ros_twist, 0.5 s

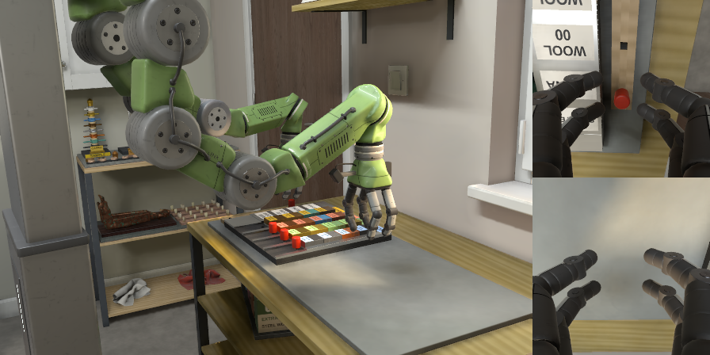R 495 -200 123, 0 0 -100, 8 100 0, 46, tips 19 -31 147, 18 31 147, -18 31 147, -18 -31 147. L 606 315 73, -12 1 -99, 9 100 0, 36, tips 18 26 146, 18 -26 147, -18 -26 146, -18 26 147. Base. Camera -228 -1062 498, 47 85 -23, 87 -49 -4

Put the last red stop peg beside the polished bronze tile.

right_twist: {linear: {x: 0.000, y: 0.000, z: 0.000}, angular: {x: 0.00, y: 0.00, z: 0.00}}
right_gripper: {position: 0.046}
right_thumb: {thumb_x: 0.000, thumb_y: 0.000, thumb_z: 0.000}
right_index: {index_x: 0.000, index_y: 0.000, index_z: 0.000}
right_middle: {middle_x: 0.000, middle_y: 0.000, middle_z: 0.000}
right_ring: {ring_x: 0.000, ring_y: 0.000, ring_z: 0.000}
left_twist: {linear: {x: 0.001, y: 0.003, z: -0.040}, angular: {x: 0.00, y: 0.00, z: 0.00}}
left_gripper: {position: 0.025}
left_thumb: {thumb_x: 0.000, thumb_y: -0.013, thumb_z: -0.001}
left_index: {index_x: 0.000, index_y: 0.016, index_z: -0.003}
left_middle: {middle_x: 0.000, middle_y: 0.016, middle_z: -0.003}
left_ring: {ring_x: 0.000, ring_y: -0.016, ring_z: -0.003}
cmd_vel: {linear: {x: 0.000, y: 0.000}, angular: {z: 0.000}}
